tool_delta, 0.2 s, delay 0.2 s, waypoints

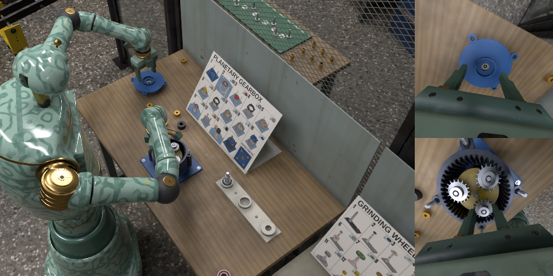R -186 1414 1002, 1 100 0, -5 0 -100, 37. L -275 1437 1447, 0 100 0, 70 0 71, 74. Base. Camera 1511, 0 80 60, 100 0 0

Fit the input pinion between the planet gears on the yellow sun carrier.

R500500494500499500492 L500500501500500500500 B500500500
